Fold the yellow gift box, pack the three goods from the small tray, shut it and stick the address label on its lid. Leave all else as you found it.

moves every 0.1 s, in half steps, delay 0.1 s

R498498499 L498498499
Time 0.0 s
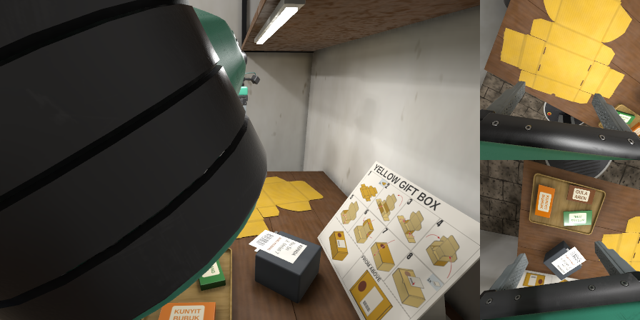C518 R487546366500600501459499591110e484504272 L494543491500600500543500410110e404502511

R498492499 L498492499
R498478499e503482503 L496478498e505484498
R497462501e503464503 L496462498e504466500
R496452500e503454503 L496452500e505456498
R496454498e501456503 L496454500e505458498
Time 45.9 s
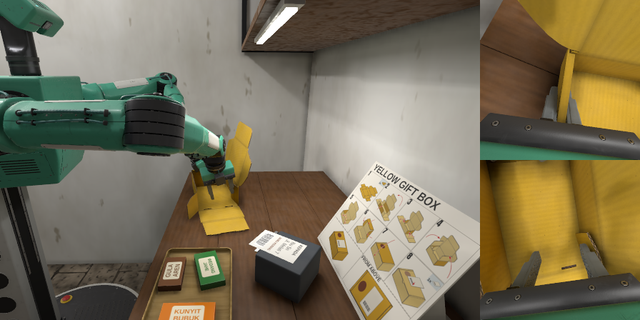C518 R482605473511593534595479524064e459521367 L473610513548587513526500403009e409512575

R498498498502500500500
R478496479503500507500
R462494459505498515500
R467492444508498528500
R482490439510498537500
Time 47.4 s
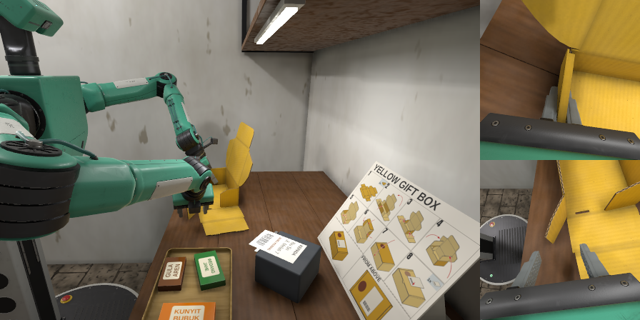C518 R456604434486581557597499525064e431531319 L473610513548587513526500403009e409512575

R407506505500498502500
R427508536
R474508562
R520506570
R546504534498500500500e540496543
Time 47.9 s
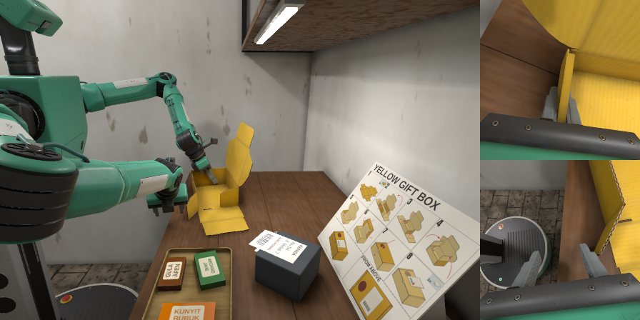C518 R443605442485581557597500525064e433532321 L473610513548587513526500403009e409512575

R555500493494500499500e514488513
R558498486495500497500
R561498501495500497500
R555498520490500498500
R548498535488500497500
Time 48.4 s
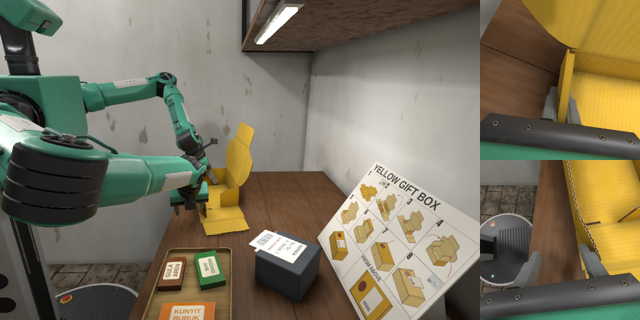C518 R459606444486584553597500525064e439531328 L473610513548587513526500403009e409512575

R535498548489500496500
R520498558489502496500
R504496556484502497500e545482577
R491496551482500500500e541474576
R476494546481498502500e534480573
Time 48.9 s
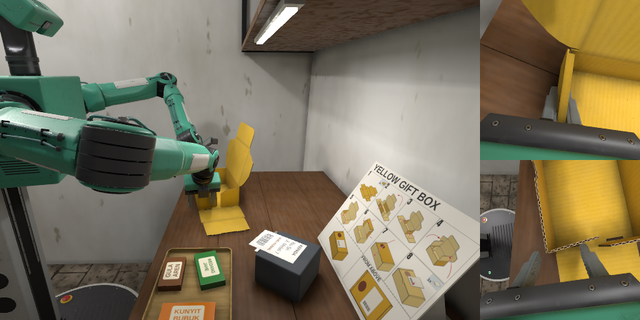C518 R465606458488590541597502525064e451528345 L473610513548587513526500403009e409512575

R469496538481500502500e527486563
R477496522e516490542
R490498508e505494513
Re501502504
hold
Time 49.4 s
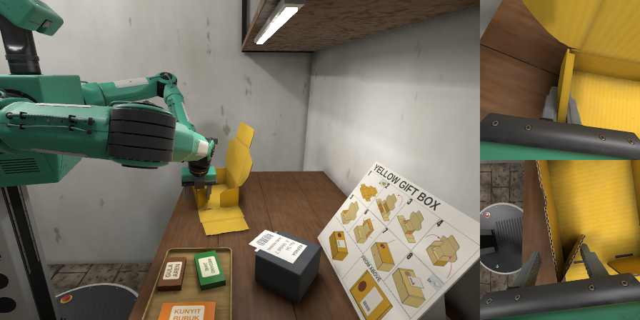C518 R460605464486594532597506525064e456524358 L473610513548587513526500403009e409512575

hold
hold
R480498506495498503500
R463496510491498504500
R463496510
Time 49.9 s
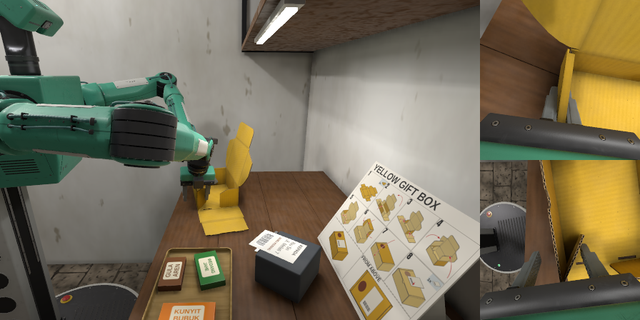C518 R458605465485594530596508525064e457524359 L473610513548587513525500403009e409512575

R474498505 L500500502500500498500
hold
R500500498
R526500491504500499500
R551500482509502496500
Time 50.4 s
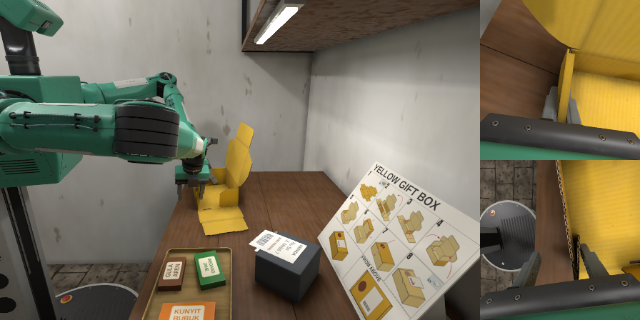C518 R455605466484595529596508526064e458523361 L473610513548587512525500403009e409512575

R552502466516502493500
R539502453522500492500 L500500500
R520500445525500497500
R508496444522500503500
R502486451514500503500
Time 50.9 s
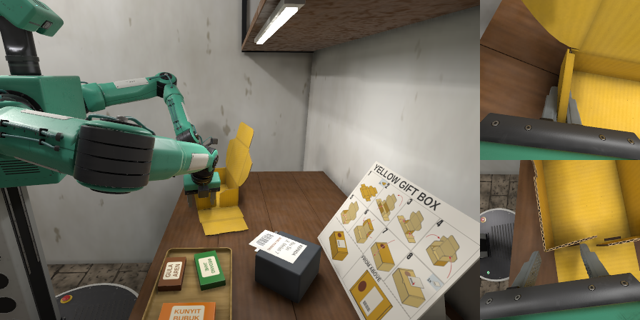C518 R466606454488588545597500525064e451528345 L473610513548587513525500403009e409512575

R504476462
R503482478
hold
hold
hold
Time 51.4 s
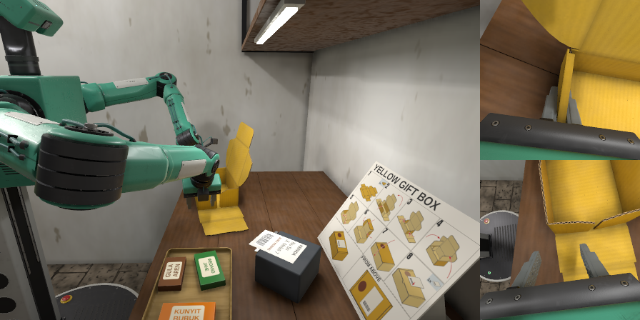C518 R467602447488586549597500525064e444529335 L473610513548587513525500403009e409512575

hold
R513486486507480487460 L500498502497500497500
R531474470514460472460 L500496502493500496500
R545464454519444459460e470502461 L500496502491500496500
R551460445525432452462e464508458 L498494502489500496500
R552464439525426450500e464518460 L498494502489500496500
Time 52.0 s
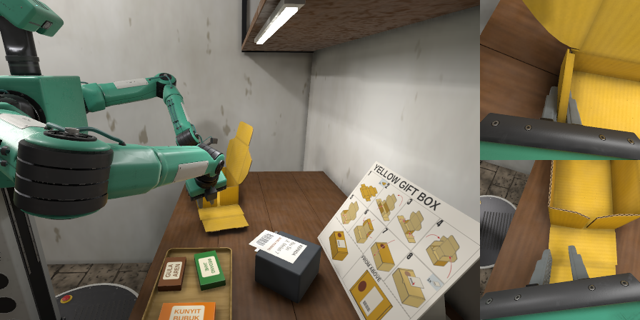C518 R473598441490584553585479548020e440529329 L473610513549587509525496403009e407513577

R550476437525426448500e470520469 L498496502488500497500
R548488437525428448500 L498498502490500498500
R544500436525430450500 L497496503490500498500
R540518437522432454500 L498496502
R534538444521436458500
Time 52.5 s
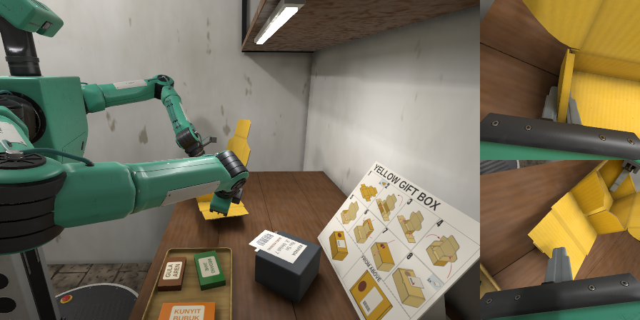C518 R487593423487574566519437575000e431535320 L473609514551586501525486404009e403515582

R516566483514460472500
R497586526504486489500
R484556558e526522532
R479504567498500498500e527500528 L496498501498500498500
R481464570502502492500 L496498501
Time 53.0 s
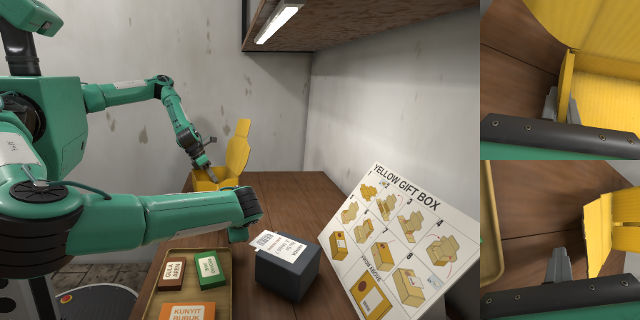C518 R490609423482570569483429568000e433544324 L473609514551586500525485404009e403515582

R483448568503504488500
R488446555497506487500 L498498500504500501500
R491454541491506486500 L498500498508500502500
R492462535487504485500 L500500498512500503500
R492466535487504485500 L498500500514500503500
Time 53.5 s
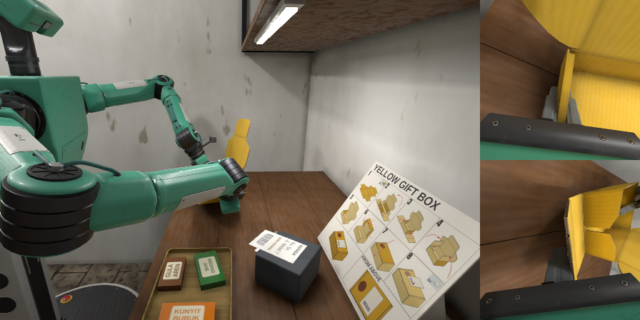C518 R487598438491573567478433571000e437539327 L473609513551586502525487404009e404515581

R494468538485506483500 L498502500514500503500e522486472
R496470538482506480500e528460531 L498502500514500503500
R495472542480506479500 L498500500512500503500
R495476544480508479500 L498500500508500502500
R491480560472512469500
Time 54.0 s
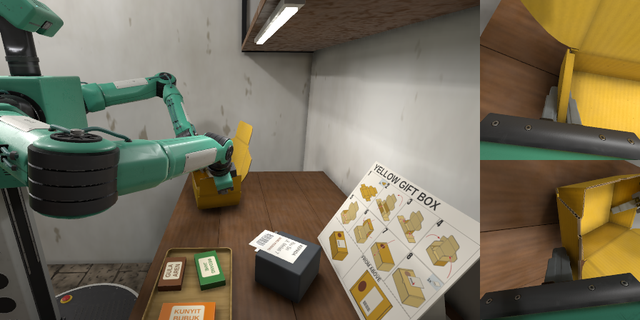C518 R486590449508583555472449581000e444530334 L473610513549586511525498403009e408512576

R491482572463514461500
R495486552473510472500 L498500502
R498492520490504488500 L498500502500500500500
R498498500
hold
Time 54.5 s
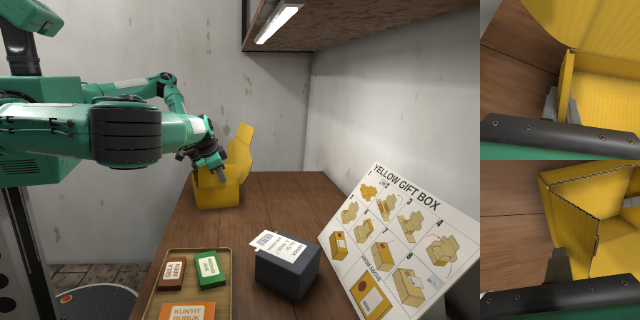C518 R485586462532588534471475592000e453521351 L473610513548587512526499403009e409512575

hold
R499500514486504487540
R501502523473508474540
R503504523471510475540
R503506515477508483540
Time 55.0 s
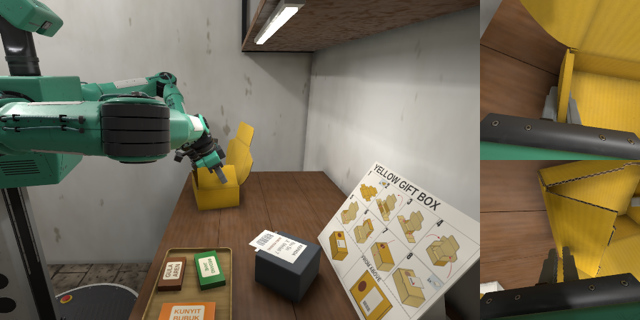C518 R485587464543587522472490596031e458518362 L473610513548587512526499403009e409512575

R501516504486504491526
R498524498
R499538496
R499550496
R501554496e504522511
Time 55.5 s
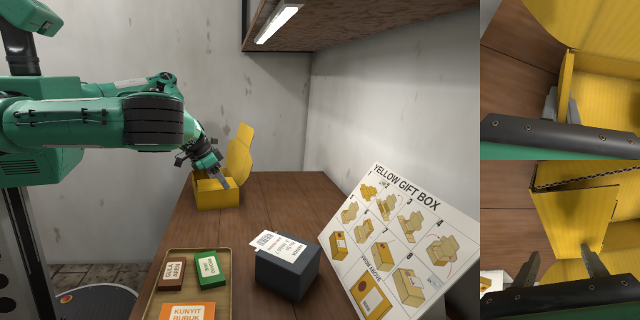C518 R486592465549586513475500597066e459520367 L473610513548587512525500403009e409512575

R501552494e503524507
R500548490
R501544484
R501526488
hold
